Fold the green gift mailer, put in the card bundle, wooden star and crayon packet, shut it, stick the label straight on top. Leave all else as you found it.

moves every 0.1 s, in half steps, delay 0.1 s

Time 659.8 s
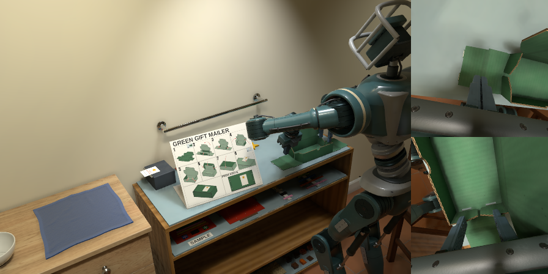C527 R644735676500600501453499588049e717666684 L580733639499598521588491547010e540658569

L457552500467502473500
L487520502488502489500
L500502500
hold
hold
hold
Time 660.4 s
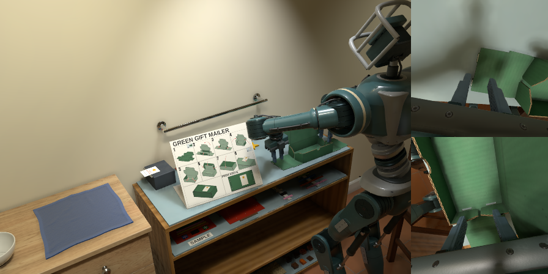C527 R644735676500600500453500588049e717666684 L575739639511599506587487548032e541659571

L500526504
L501548507500502500500
R498520492 L503546506
L506524506
L511508508
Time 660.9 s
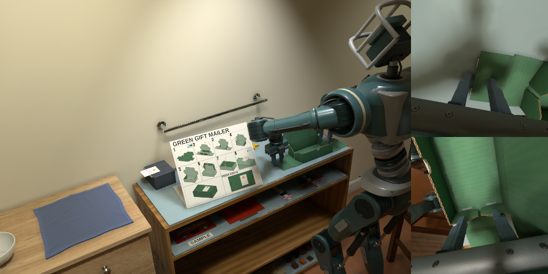C527 R644735676500600500453500588049e717666684 L576746640511599506587487547032e542663573

L513504509
L511500508
L508496506
L510486507
L511476508
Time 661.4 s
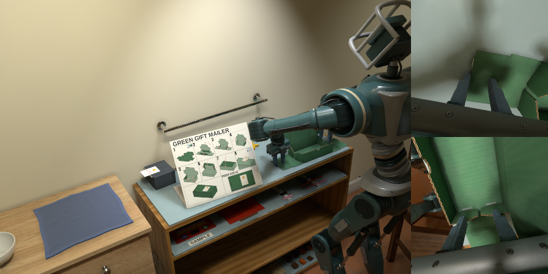C527 R644735676501600500453500588049e717666684 L577746641510599505587489547034e543663575

L517472511
L522470514e499484511
L527474517
L531480519502502496491
L536494522501502498500
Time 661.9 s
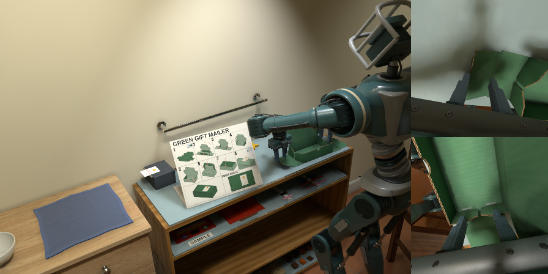C527 R644735676501600501453500588049e717666684 L579739642509600505587490548035e543660577

L540506524499502502477
R498520492 L541520525498502504500
L541532525499502502476
L531544519501502498500
R499506506498500499500 L492506502498500499508
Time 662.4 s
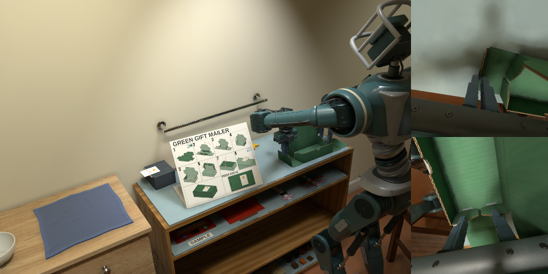C527 R644735676499600501452499588046e717666684 L587734646502600502588497547001e546659586

L471508491
hold
hold
hold
hold
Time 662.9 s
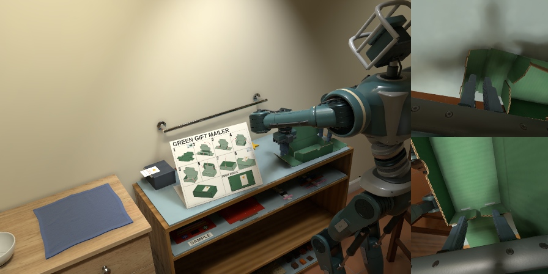C527 R644735677500600501452499588047e717666684 L584735645502600500588499548014e545659584

R502512501 L499486502
R502518501 L496476498501500498512
R503522499 L482480491506502494500
R503526499 L469498481508502489515
L475522484509502487500
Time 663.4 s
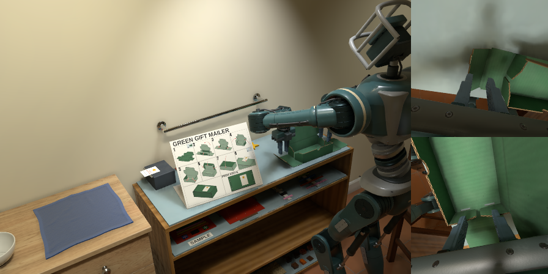C527 R644735677499600502452498588045e717666684 L580731643506600504588493547032e543657578

R504526500 L487540495506502489500
L500546504
L507542508
L515528510
L520510513e507504517
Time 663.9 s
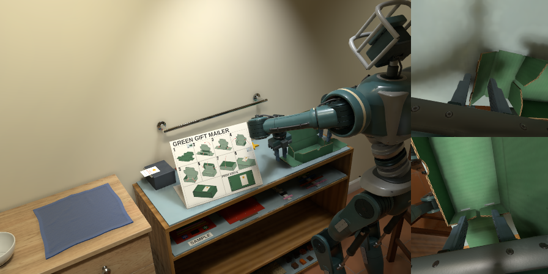C527 R644735677499600502452498588045e717666684 L580740643510599506588488546032e543661576

L524496515e507496522
L525490516498500504493
L524492515497500505500
L517496514496500507484
L507502508495498509500
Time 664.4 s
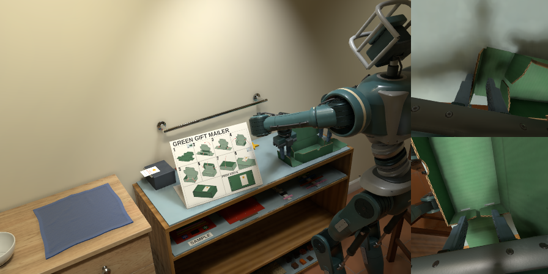C527 R644735677499600502452498588045e717666684 L586739646507600505588492546017e546661583

L499508502494500508500
hold
L499506502
L501502503500500500500
L501502503500500500488
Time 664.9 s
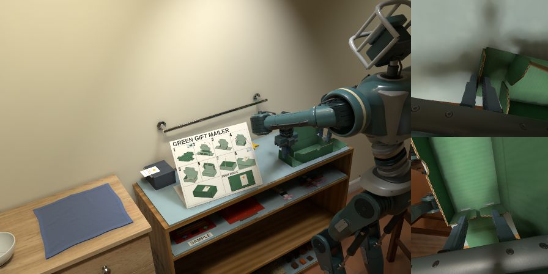C527 R644735677499600502452498588045e717666684 L586740646503600502588496547012e547661585

hold
hold
hold
L506498506
L508490507500500500500
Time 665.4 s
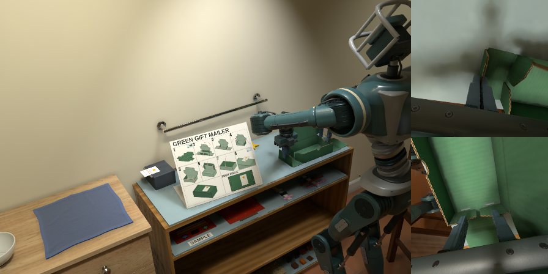C527 R644735677499600502452498588045e717666684 L585740646502600502588498547002e546661585

L511478508499500502500
L517466511498500504500
L524460515497500505500
L533458520495502509500
L540462526494502511500
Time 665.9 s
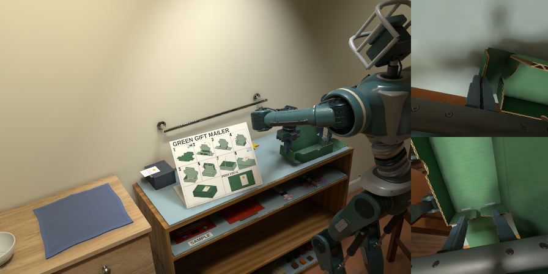C527 R644735677500600501452499588045e717666684 L588731647494600497588507547002e549657591

L546470529494500511500e530482557
L540484524496500507500
L522498514
hold
hold
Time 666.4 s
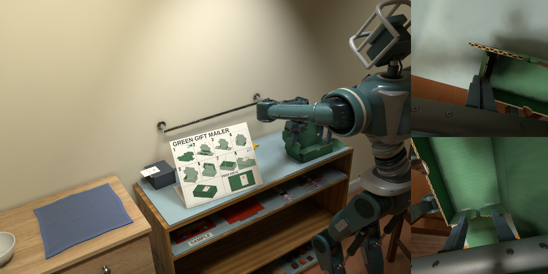C527 R644735677499600502452498588045e717666684 L595726651486599493587515547002e554654600

L497502501505502491514
L489492494508502486500
L469474486512500477500
L455468478517500468500
L439482470520500463500
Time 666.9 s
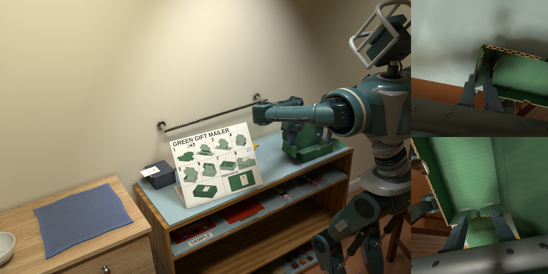C527 R644735677499600502452498588045e717666684 L591722648498600500589502547016e549654593

L430508462520500463500
L437540469521500461500
L459566480522500459500
L490584497520500463500
L514586512517500468500
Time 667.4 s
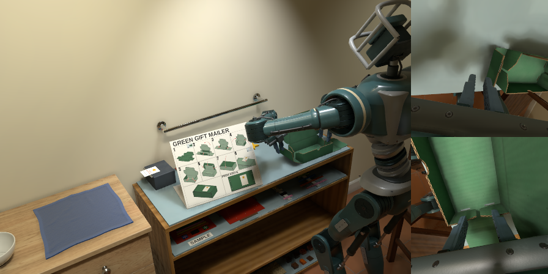C527 R644735677499600502452498588045e717666684 L578732641535591520581459543016e540660562

L533568520513500475500e511538508
L541538524510500481504
L541502524509502482500
L538476523509502484500
L545470526507500488500
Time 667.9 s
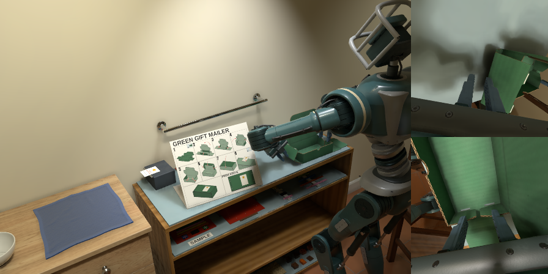C527 R644735677499600502452498588045e717666684 L585739645551582528572442538019e542666563

L548474528503500495500
L545480526495500509500
L538486523487500520500
L526494514478500536500
L513502509472500548500
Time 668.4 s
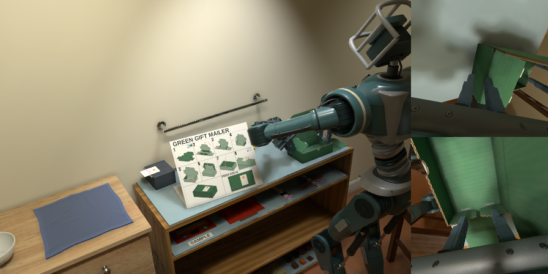C527 R644735677499600502452498588045e717666684 L596733651546585525575447540020e543665570

L506510506471500555500
L503516504472500553500e534476598
L501518503474500545500e537480588
L498518504480500533500
L497512501499500497500
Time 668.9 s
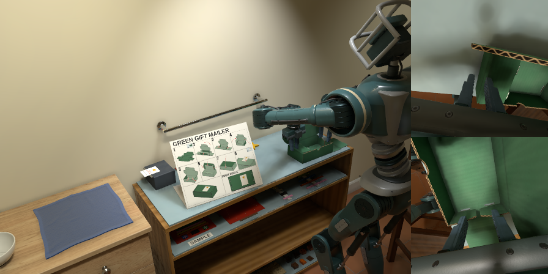C527 R644735677499600502452498588045e717666684 L598732652504600503588496546020e551657594

L497504501518500462503
L498500499531500442500
L504498502534500441500
L510500510527500453500
L520502518514500474500
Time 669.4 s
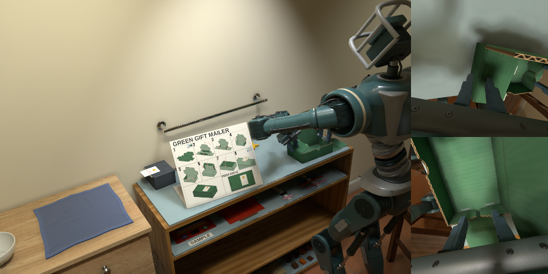C527 R644735677499600502452498588045e717666684 L598732652543587523578451540023e543664575

L523508517494500508500
L515512510476500540500e520474581
L506518506469500558500e533466604
L502526505469498558505e545474606
L502534505475498546500
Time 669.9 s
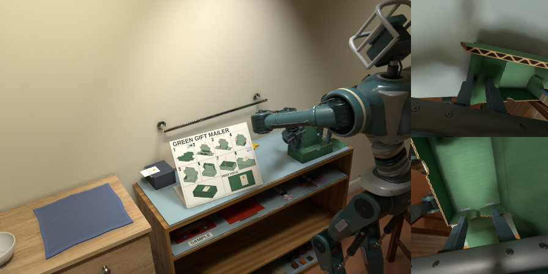C527 R644735677499600502452498588045e717666684 L602733654519598510587478545023e548661587

L502542505484500530508
L500540504491500516500
L501536503
L501528503
L499520502500500500488
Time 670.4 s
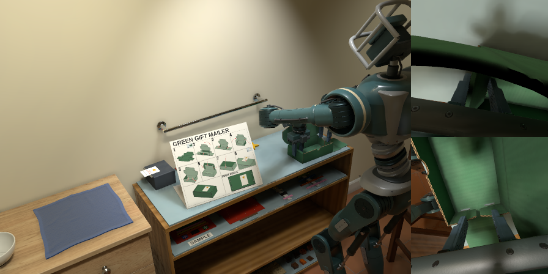C527 R644735677499600502452498588045e717666684 L603742654500600501588500547033e557662601

L494510499
L494502499501502498490
L494500499501502498490
L492498498501500498490
L494496499498500499492
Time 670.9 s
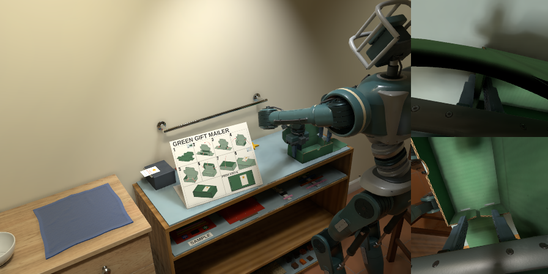C527 R644735677499600502452498588045e717666684 L601743654500600501588500547016e556663600

L494496499498500499492
hold
hold
hold
L497500501499500502495
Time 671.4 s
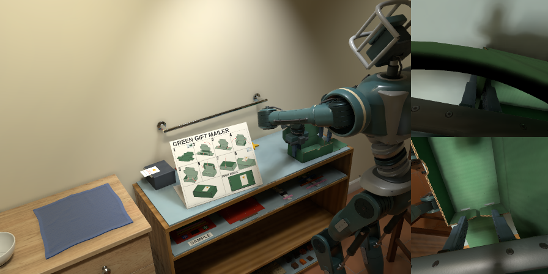C527 R644735677499600502452498588045e717666684 L600743653500600501588499547012e555663599

hold
L497500501500500500504
hold
hold
hold
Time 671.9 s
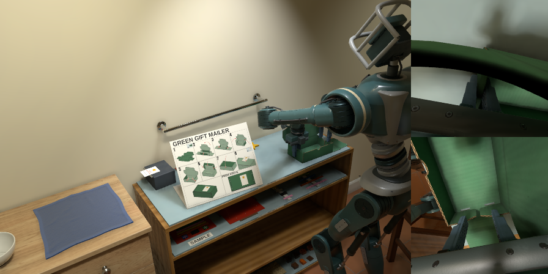C527 R644735677499600502452498588045e717666684 L600743653500600501588500547010e555662599

hold
L497500501498500499504
hold
hold
L499500502
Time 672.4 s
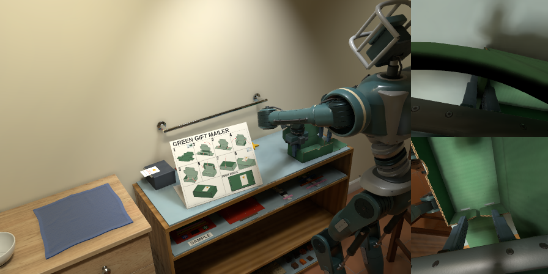C527 R644735677499600502452498588045e717666684 L600743653500600501588500547009e555662599

hold
hold
hold
L499500502501502498490
L499500502502502496500
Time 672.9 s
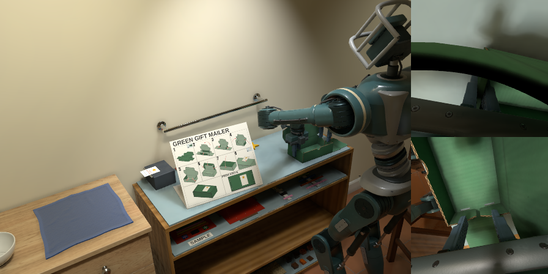C527 R644735677499600502452498588045e717666684 L600743653500600501588500547009e555662599

L499498502504500493500
L499496502506500489500
L499494502508500486500
hold
hold
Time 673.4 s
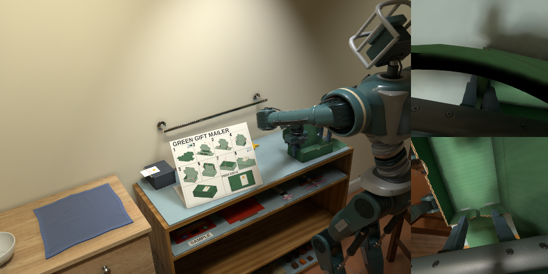C527 R644735677499600502452498588045e717666684 L600742653504600504588495547011e554663597

hold
L499502502498502499504
L499506502495500504500
L499512502496500507500
L501518503497500505500
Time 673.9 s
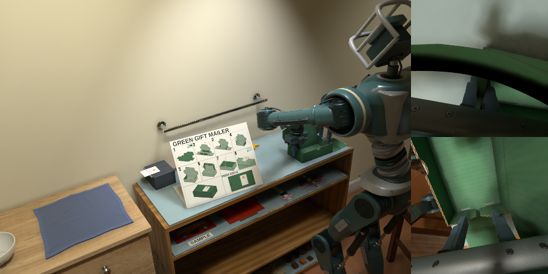C527 R644735677499600502452498588045e717666684 L600743653502600502588498547010e554663598

L501520503499500502504
L501526503
L501530503
L504528502498502499500
L504522502
